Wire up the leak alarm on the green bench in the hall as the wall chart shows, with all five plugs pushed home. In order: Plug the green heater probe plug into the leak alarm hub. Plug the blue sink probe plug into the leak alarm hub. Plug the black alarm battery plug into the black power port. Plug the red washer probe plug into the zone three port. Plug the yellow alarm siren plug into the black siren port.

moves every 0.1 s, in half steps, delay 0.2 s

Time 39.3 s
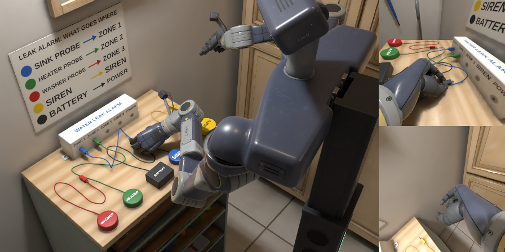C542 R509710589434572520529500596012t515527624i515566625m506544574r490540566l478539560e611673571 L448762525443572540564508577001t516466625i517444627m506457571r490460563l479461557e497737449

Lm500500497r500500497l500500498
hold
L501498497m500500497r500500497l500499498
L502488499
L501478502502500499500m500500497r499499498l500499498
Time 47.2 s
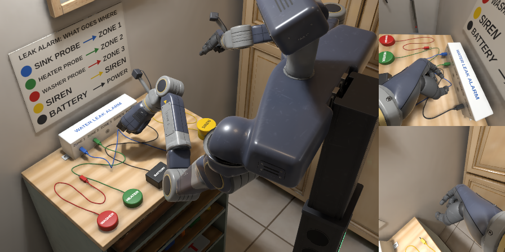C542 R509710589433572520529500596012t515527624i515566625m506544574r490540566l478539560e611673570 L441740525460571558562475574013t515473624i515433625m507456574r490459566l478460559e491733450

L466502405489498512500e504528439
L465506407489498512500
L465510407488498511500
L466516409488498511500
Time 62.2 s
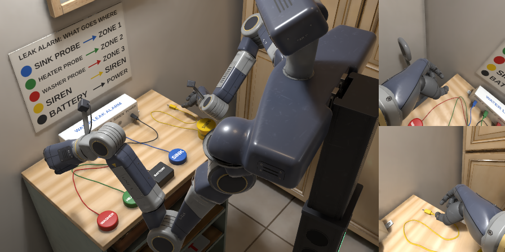C542 R493753569435567535541492591012t515527624i515566625m506544574r490540566l478539560e555684575 L408710461473572564592500539013t515473624i515433626m506457574r490460566l479461560e483739415

R502498499
hold
R499498498500502500500
R490502502500506500500e475494493
R477508506500514500500e454492486
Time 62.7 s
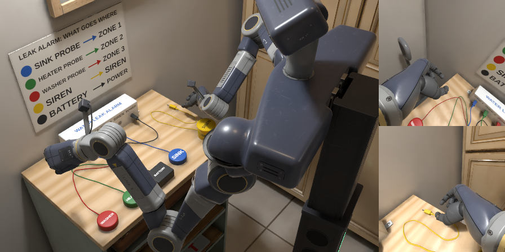C542 R493753569435567536541492591012t515527624i515566625m506544574r490540566l478539560e556684575 L409710461473572564592500539013t515473624i515433626m506457574r490460566l479461560e483739415

R461514510500520500500e435492477
R451522510497524499500e433504471
R460526508497516499500
R477528506
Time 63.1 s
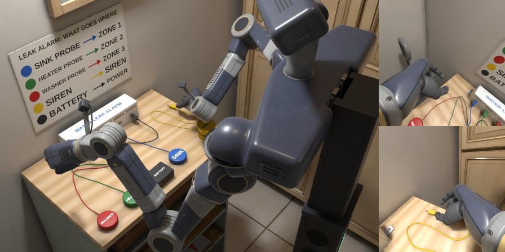C542 R487756571440568543551492585012t515527624i515566625m506544574r490540566l478539560e547683572 L409710461473572564592500539013t515473624i515433626m506457574r490460566l479461560e483739415

R492520503
R500512500
R502506499
R502502499
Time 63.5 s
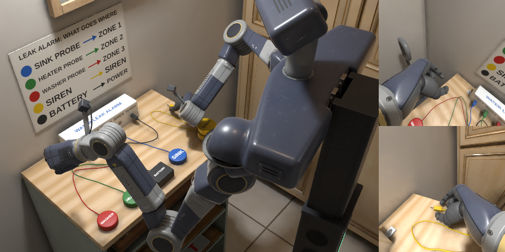C542 R482761572442568545556493583012t515527624i515566625m506544574r490540566l478539560e540686568 L409710461473572564592500539013t515473624i515433626m506457574r490460566l479461560e483739415

hold
Rt500504500i500497500
Rt500505500i500496500
Rt500505500i500496500
Rt500504500i500495500
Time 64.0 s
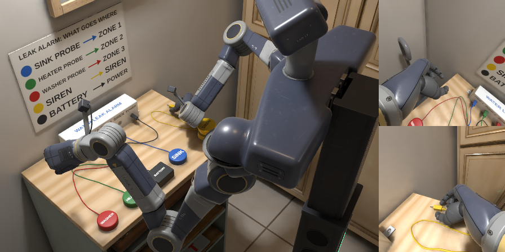C542 R482762572442568545555493583010t515529624i515564625m506544574r490540566l478539560e540687568 L409710461473572564592500539013t515473624i515433626m506457574r490460566l479461560e483739415

Rt500504500i500496500
Rt500504500i501495500
Rt500502500i500499500
Rt501507497i502492497m500500499r500500499l501500499
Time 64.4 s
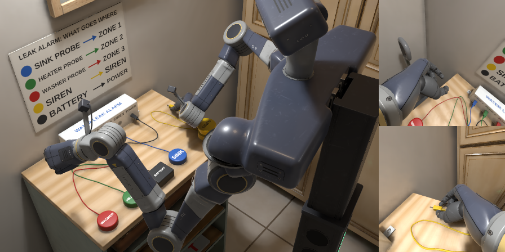C542 R482762572442568545555493583003t515534624i516560626m506543574r490540566l478539560e540687568 L409710461473572564592500539013t515473624i515433626m506457574r490460566l479461560e483739415

Rt502515494i503484493m500500497r500500497l501500497
Rt502522491i504478490
Ri503480492m500500497r500500497
Rm500500497r500500497l501501498
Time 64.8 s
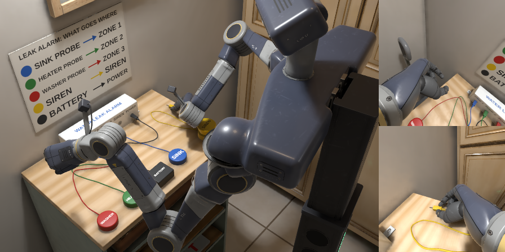C542 R482762572442568545555493583001t515535624i517557625m506544572r490540564l479539558e540687568 L409710461473572564592500539013t515473624i515433626m506457574r490460566l479461560e483739415

Rt503521492m500500497l501501498
Rm500500497r500500497l501501498
Ri503480491m500500497r500500497l500500498
R502498499
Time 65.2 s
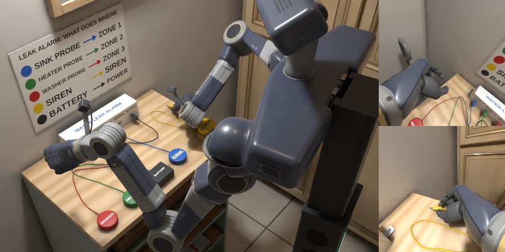C542 R482762572442568545555493583000t514535624i517557625m506544569r490540561l479540555e540687568 L409710461473572564592500539013t515473624i515433626m506457574r490460566l479461560e483739415

R501488497t504520492m500500497r500501497l500500498
R495478493
R486468483t504521492m500500497l500501498
R474462469499502503500
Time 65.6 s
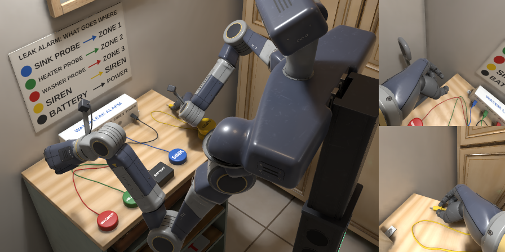C542 R481760572442568545555493583000t514535624i516557625m507544566r490541558l479540553e540686568 L409710461473572564592500539013t515473624i515433626m506457574r490460566l479461560e483739415

R456462450495508503500m500501498r500501499e453490471
R441466436492510506500e436486457
R436474428493512507500e432492447
R434480426491512508500t504521492r499501499l500501499e430490437
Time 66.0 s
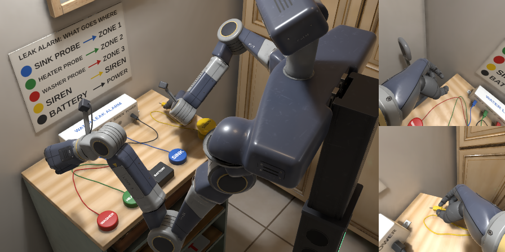C542 R474753564442568545558496581001t515535624i516557625m507544563r490542557l478541551e535683565 L409710461473572564592500539013t515473624i515433626m506457574r490460566l479461560e483739415

R433488427490512507500e433494432
R431492429490510507500
R431500429490510507500
R434506433490510507500
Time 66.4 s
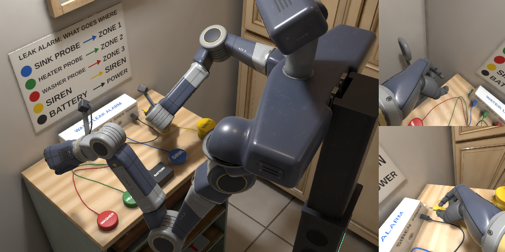C542 R459749548443568546566504575001t515535624i516557625m507545563r490542556l478542551e520681552 L409710461473572564592500539013t515473624i515433626m506457574r490460566l479461560e484739415

R447516454493508507500
R464524479495506506500 L503498501
R481524496
R493518505497502502500
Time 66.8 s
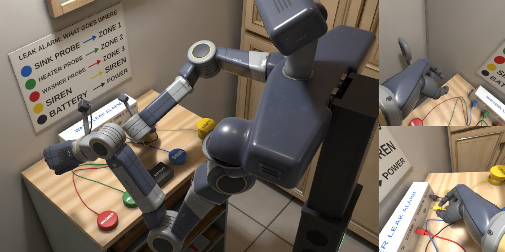C542 R445752536443568546571512570001t515535624i516557625m507545563r490543556l478542551e510685536 L408710460473572564592500539013t515473624i515433626m506457574r490460566l479461560e483739415

R501508504
hold
R503498501
hold
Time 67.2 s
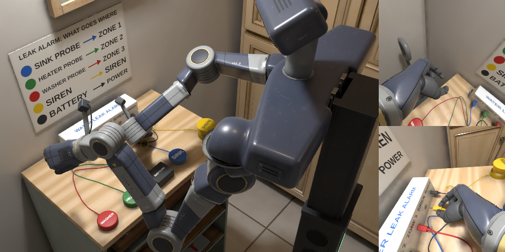C542 R443755536443569545572514568001t515535624i516557625m507545563r490543556l478542551e509688533 L408710461473572564592500539013t515473624i515433626m506457574r490460566l479461560e483739415

hold
hold
hold
R504498502t505521492i503481492r500501500
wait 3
